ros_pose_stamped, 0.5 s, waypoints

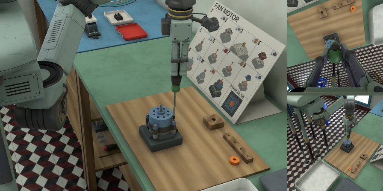R 602 -31 283, 0 0 -100, -30 -95 0, 31. Base. Camera 122 -944 864, 32 77 -55, 92 -38 0
pose: {position: {x: 0.6017, y: -0.0312, z: 0.2826}, orientation: {x: 0.988, y: -0.152, z: 0.000, w: 0.002}}
gripper: {position: 0.0310}
base: {forward: 0.0000, left: 0.0000, turn_left: 0.000}

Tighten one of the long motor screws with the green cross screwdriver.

pose: {position: {x: 0.6006, y: -0.0281, z: 0.2834}, orientation: {x: 0.911, y: 0.413, z: -0.002, w: -0.001}}
gripper: {position: 0.0220}
base: {forward: 0.0001, left: 0.0000, turn_left: 0.000}
